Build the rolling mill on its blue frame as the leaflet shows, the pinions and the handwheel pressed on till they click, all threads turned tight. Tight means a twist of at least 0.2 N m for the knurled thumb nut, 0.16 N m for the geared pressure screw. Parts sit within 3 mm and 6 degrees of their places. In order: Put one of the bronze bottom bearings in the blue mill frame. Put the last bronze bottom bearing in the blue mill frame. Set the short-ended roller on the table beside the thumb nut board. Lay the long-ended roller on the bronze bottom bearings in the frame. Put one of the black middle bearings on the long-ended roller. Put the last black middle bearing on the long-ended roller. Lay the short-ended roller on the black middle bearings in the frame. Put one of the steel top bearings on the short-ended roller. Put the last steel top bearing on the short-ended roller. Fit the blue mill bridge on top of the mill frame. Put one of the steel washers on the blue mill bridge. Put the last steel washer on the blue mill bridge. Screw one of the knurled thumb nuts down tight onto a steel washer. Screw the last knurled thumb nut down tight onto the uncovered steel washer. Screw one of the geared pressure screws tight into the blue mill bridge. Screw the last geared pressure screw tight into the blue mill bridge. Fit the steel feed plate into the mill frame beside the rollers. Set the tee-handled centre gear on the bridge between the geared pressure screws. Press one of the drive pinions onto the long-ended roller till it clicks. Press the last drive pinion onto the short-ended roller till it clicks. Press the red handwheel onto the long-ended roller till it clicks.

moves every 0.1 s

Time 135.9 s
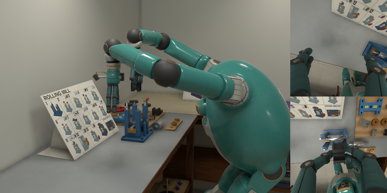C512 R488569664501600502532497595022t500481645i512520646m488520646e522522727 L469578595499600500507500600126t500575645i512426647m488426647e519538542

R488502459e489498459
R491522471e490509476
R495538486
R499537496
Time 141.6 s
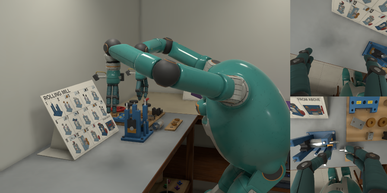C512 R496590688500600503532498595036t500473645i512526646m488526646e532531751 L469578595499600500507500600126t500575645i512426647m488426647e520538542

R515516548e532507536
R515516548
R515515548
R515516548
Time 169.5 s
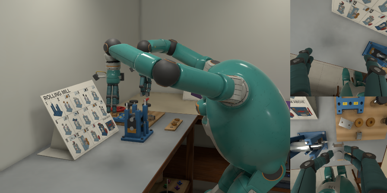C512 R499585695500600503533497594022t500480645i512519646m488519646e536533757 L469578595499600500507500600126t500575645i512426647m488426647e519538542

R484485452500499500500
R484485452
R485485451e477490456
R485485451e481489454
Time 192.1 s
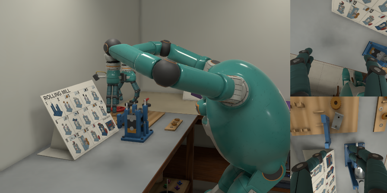C512 R477594696500600503594501466055t500460646i512532647m488533647e528534748 L469578595499600500507500600126t500575645i512426647m488426647e519538542

R494518519502501499500t500512500i500494500m500495500
R494519520t500512500i500495500m500495500
R494518519501501500500t500508498i500492498m500492498
R495517518502502500500t500503500i500498500m500497500
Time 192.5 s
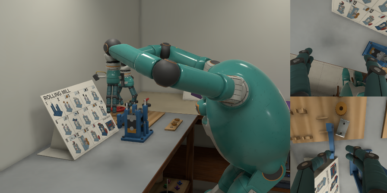C512 R474603704501600505594501465034t500473646i512524647m488525647e528538751 L469578595499600500507500600126t500575645i512426647m488426647e519538542

R495516518t500508498i500494499m500494499
R495516517501501499500t500500501i500502501m500502501
R496512513501501499500
R497509509t500497501
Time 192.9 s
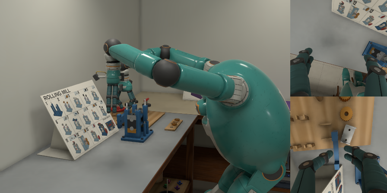C512 R472609711502600507593500463029t500476645i512522647m488522647e529541753 L469578595499600500507500600126t500575645i512426647m488426647e519538542

R497507507501500500500i500502500
R498506506501500500500
R499504504
hold
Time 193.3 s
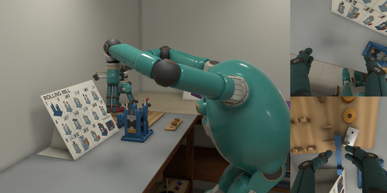C512 R471612714502600508593501463032t500475646i512524647m488524647e529543753 L469578595499600500507500600126t500575645i512426647m488426647e519538542

hold
hold
R501506500
R501514501
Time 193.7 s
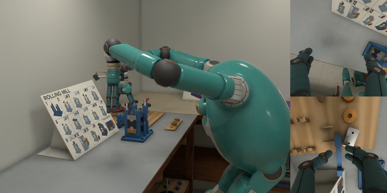C512 R471613714502600508593501463032t500475646i512524647m488524647e529543754 L469578595499600500507500600126t500575645i512426647m488426647e519538542

R501519502e498505500
R501520502e499504500
R501517502
R501513501
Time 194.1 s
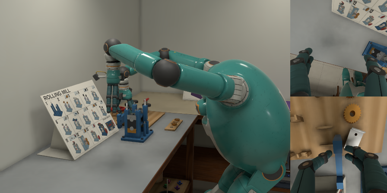C512 R472622715502600508593501463032t500475646i512524647m488524647e528545754 L469578595499600500507500600126t500575645i512426647m488426647e520538542

R500507500
hold
hold
Rt500505500i500496500m500495500
Ri500495500m500494500
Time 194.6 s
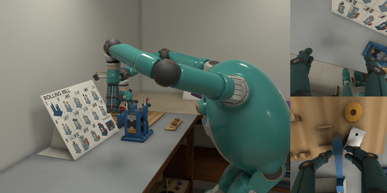C512 R472623715502600508593501463028t500477646i512523647m488522647e528546754 L469578595499600500507500600126t500575645i512426647m488426647e520538542

Rt500505500i500495500
Rt500505500i500495500m500494500
Rt500505500i500495500m500494500
Rt500505500i500495500m500494500
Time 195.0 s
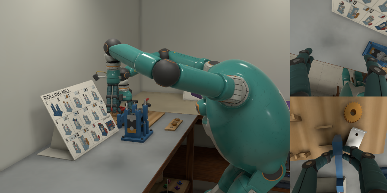C512 R472623715502600508593501463016t500483646i512517647m488515647e528546754 L469578595499600500507500600126t500575645i512426647m488426647e519538542

Rt500505500i500495500m500494500
Rt500501500i500495500m500499500
Ri500498500m500499499
Rt500514494i500491496m500488495
Rt500526486i500482491m500479490
Rt500534479i500474487m500472486
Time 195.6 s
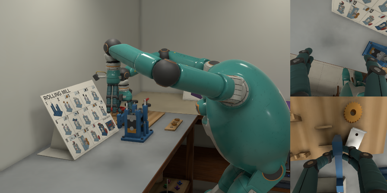C512 R472623715502600508593501463011t500486645i512513646m488513647e528546754 L469578595499600500507500600126t500575645i512426647m488426647e519538542

Ri500475487
hold
Rt500531481
hold
hold
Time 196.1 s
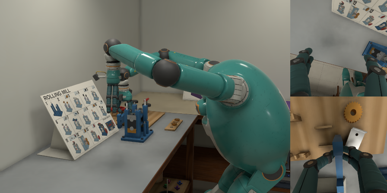C512 R472623715502600508593501463010t500486645i512513646m488513647e528546754 L469578595499600500507500600126t500575645i512426647m488426647e520538542

R500490500499499501500 L500491500503503499500
R500480500498496502500 L501483501507506498500t500496500i500504500m500504500
R500466498495491504500 L503480502507507498500t500488500i500512500m500512500
R501456494491485506500 L504481504507506498500t500488500i500512500m500512500
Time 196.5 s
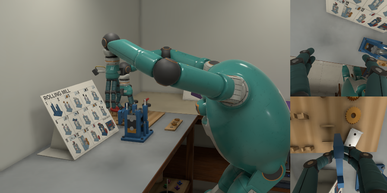C512 R472613714498600503596503473010t500486645i512513646m488513647e531544756 L470571596502600509515491598117t500568646i512434647m488434647e520537542

R502448488490482508500 L504482505507506498500t500490500i500511500m500511500
R503450481490481509500 L504483505507506498500t500493500i500511500m500511500
R504457475490481510500 L505484506508507499500t500494500i500511500m500511500
R504465471490480511500 L507485508509508499500t500494500i500511500m500511500
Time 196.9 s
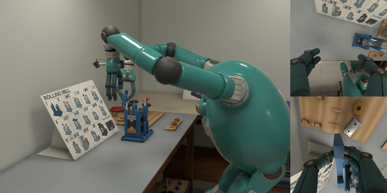C512 R473593705485598486599515500010t500486645i512513646m488513647e538538761 L472563599505598520525479595094t500558646i512447647m488447647e520536542

R504472468490478514500e511494507 L508486509510508498500t500494500i500511500m500511500
R505477465490476517500e511498508 L507486510510508498500t500493500i500511500m500511500
R505479460491477517500e506498504 L508486511510508499500t500492500i500511500m500511500
R506482455492480516500 L509486512510508500500t500491500i500505500m500505500
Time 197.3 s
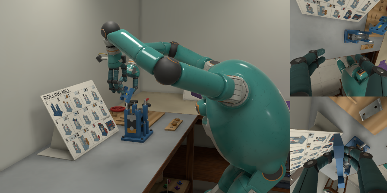C512 R475584688471589466587540530010t500487645i512513646m488513647e541537764 L476557605510594534536465587074t500550646i512459647m488459647e521536542

R505482451493481517500m500472485 L509486512510508500500t500491500i500505500m500505500
R506485451494482517500 L510487512510508500500t500491500i500504500m500504500
R506484452495483518500 L510488514509507500500t500492500
R506484452495484518500e489498489 L510491514508506500500t500498499i500505499m500505499
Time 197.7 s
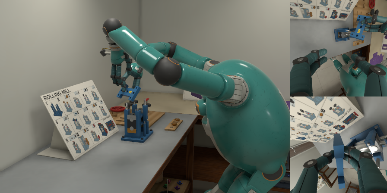C512 R477578669461579452566560545009t500487645i512513646m488513647e537537761 L479552610514589544544455577061t500541646i512463647m488463647e521537541

R506484451495485519500e487499487 L509495514508505500500t500488498i500512498m500512498
R506484452496486520500e485500484 L508498513507505500500t500496499i500503499m500503499
R505485454497487519500e484499482 L508500513506504500500t500498500i500497500m500497500
R504486459497489518500t500530482m500470483e484501481 L507503513505503501500t500503501i500494501m500494501
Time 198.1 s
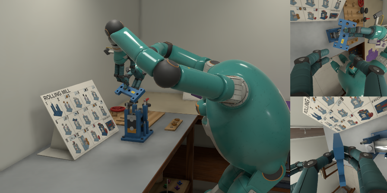C512 R479571645451561438531579553009t500487644i512513646m488514648e531537753 L483550617517584552550447568051t500535645i512467646m488467646e520539541

R504489470498492514500e488502486 L506509511
R503493481499495509500e493500491 L505514510
R501495492 L504514510e500502499
R501498498 L503514509
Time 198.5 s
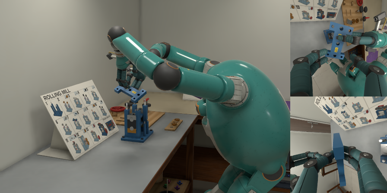C512 R480568637448555434518582554009t500487644i512513646m488514648e527537748 L485556621518583553551446567055t500537646i512464647m488464647e520541540

R500498501499500500500 L503509506501500500500
L502507504
L502506504
R501498500 L502506504
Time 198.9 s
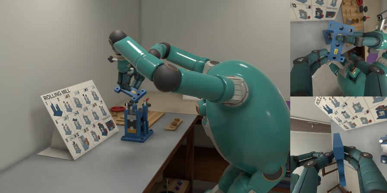C512 R480568637448554434518583554009t500487644i512513646m488514648e527537749 L486560624518582554551446567055t500537646i512464647m488464647e520542540

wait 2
L500500500
hold
L500501501500501501500
L498504504500504505500
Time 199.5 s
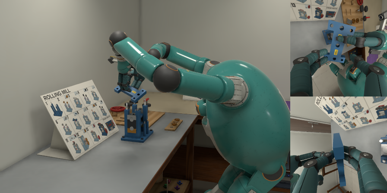C512 R480568637448554434518583554009t500487644i512513646m488514648e527537748 L486560624517583554552446566055t500537646i512464647m488464647e520542540

L496508507501506510500
L496510509501506512500
Rt500529483m500469482 L498511508501506510500
L499511508501504506500
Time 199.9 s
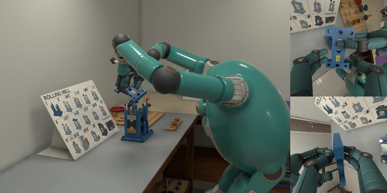C512 R480568637448554434518583554009t500487644i512513646m488514648e527537748 L484565627510584553565454560055t500537646i512464647m488464647e519544540

L501510507
L502510506500500500500
L502508506
L501505503
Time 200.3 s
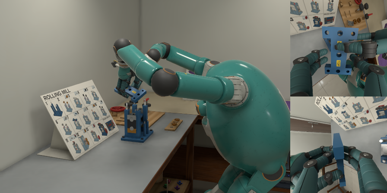C512 R480568637448554434518583554009t500487644i512513646m488514647e527537748 L484569630509584553567455559055t500537646i512464647m488464647e518546541

hold
L500500500
Lt500496500i500504500m500504500
Lt500488500i500512500m500512500
Lt500488500
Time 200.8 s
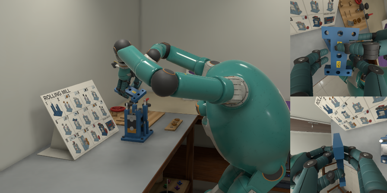C512 R480568637448554434518583554009t500487644i512513646m488514647e527537748 L484569630509584553567455560049t500534646i512468647m488468647e518546541

Li500508500m500508500
Lt500491498i500506499m500506499
Lt500479492i500515495m500515495
Lt500468485i500524491m500524491
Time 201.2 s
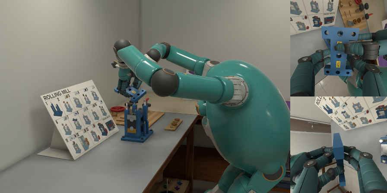C512 R480568637448554434518583554009t500487644i512513646m488514647e527537748 L484569631509584553567455560035t500527646i512474647m488474647e518546541

Lt500469485i500524491m500524491
Lt500468485i500526491m500526491
Lt500468485i500527490m500527490
Lt500467485
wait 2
R501500500t500515493i500487495m500483492
Rt500499500i500499500m500499500
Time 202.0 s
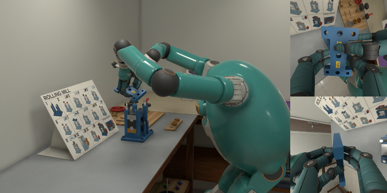C512 R480568637448554434518583554010t500487644i512513646m488514647e527537748 L484569631509584553567455560033t500525645i512475646m488475646e518546541

Rt500499500i500501500m500501500
R501499501t500497500i500502500m500502500
Rt500497499i500503499m500503499
Rt500494500i500505499m500506499
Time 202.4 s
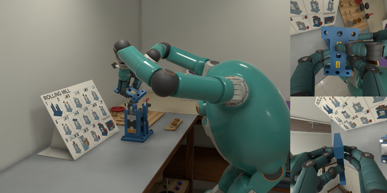C512 R480568637448554433518583553016t500484645i512517647m488518648e527537749 L484570630509584553567455560033t500525645i512474646m488474646e518546541

Ri500506500m500505499 Lt500469485
Rt500496501i500505500
Ri500502501m500501500
Rm500499499
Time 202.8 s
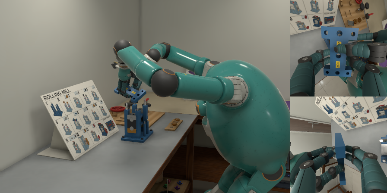C512 R480568637448554433518583553026t500479645i512522646m488522647e527537749 L484570631509584553567455560033t500525645i512474646m488474646e518546541

R502499502i500499500
R505496506
R507493509t500499500
R508492510
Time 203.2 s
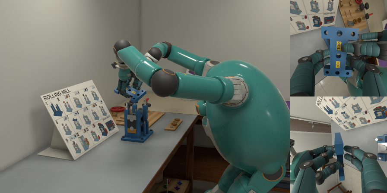C512 R482566640448554433518583553026t500478645i512521646m488521646e529536751 L484570631509584553567455560033t500525645i512474646m488474646e518546541

R509490511
R512487514
R514485518
R516484521
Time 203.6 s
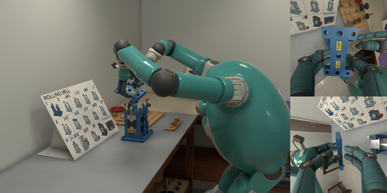C512 R488560647448554434518583553027t500478645i512521646m488521646e535534757 L484570631509584553567455560033t500525645i512474646m488474646e518546541

R516485518
R512489513e517492511
R506493507
R502497503
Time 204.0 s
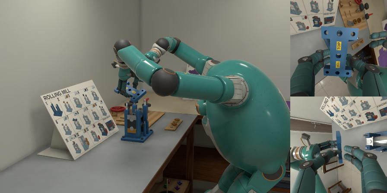C512 R492556652448554433518583553027t500478645i512521646m488521646e542531762 L484570631509584553567455560033t500525645i512474646m488474646e518546541

hold
hold
hold
R499504509501501496500t500491500i500509500m500509500 L500493500498504503500
R497509520501504492500t500483500i500517500m500518500 L500488502496509507500
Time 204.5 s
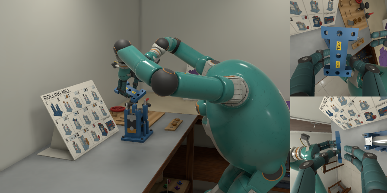C512 R492557654449556434520582554029t500476645i512522646m488522646e543532763 L484569630509585552569457559033t500525645i512474646m488474646e518545541

R495514532501507488500t500484500i500517500 L501488508494514510500
R494519542502509484500t500489500 L503490512492518512500
R493522547503510482500m500505500 L503496517491522513500
R493523548503511482500 L503503520489524513500
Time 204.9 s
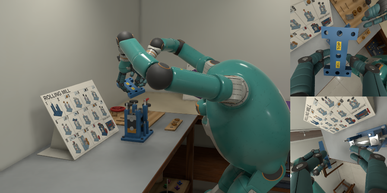C512 R489565671455568442544573552061t500461645i512538646m488538646e550535769 L485566635506592540588477541033t500525645i512474646m488474646e513542551

R493522548503513483500 L503509524488525512500
R493522548504513483500e513502507 L503510526489526511500
R492522548505513483500e509501505 L504510527489526510500e490493539
R492522548505514484500e506503504 L504510526488526509500e493492540
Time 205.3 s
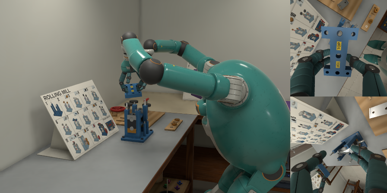C512 R485576692465582454571555544062t500460645i512539646m488539646e556537773 L486572646502598520600497506033t500525645i512474646m488474646e507540567

R492523548506515485500e504503503 L504508525488525507500e495494539
R493523548506515485500 L504509522489522505500e496498536
R492521547506515486500 L503505516492516503500e499498527
R492522547507516487500 L502502510495511502500e500498517
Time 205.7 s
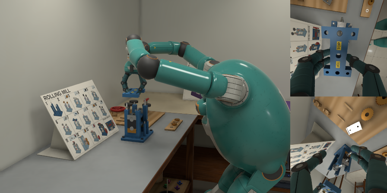C512 R482586714476592468589534529062t500460645i512539646m488539646e557538774 L487576655498600504596503474033t500525645i512474646m488474646e505538583

R492524547508516488500 L501501505e500500507
R492523547509516488500 L500498501e501498500
R492523547509517489500 Le501497499
R492523547509517490500
